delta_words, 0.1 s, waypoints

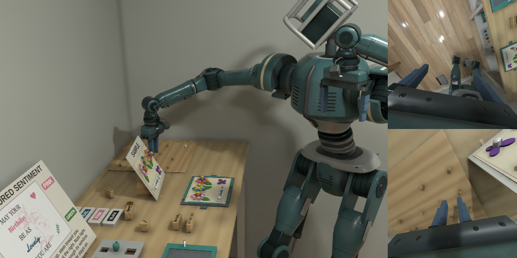R -201 719 1813, -1 100 1, -46 0 -89, 23. L 395 382 1204, 0 100 0, -65 0 76, 110. Base. Camera 790, -1 33 95, 100 4 0

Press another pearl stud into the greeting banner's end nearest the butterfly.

R left 49 down 19 away 14 ccw 2 L right 0 B500500500
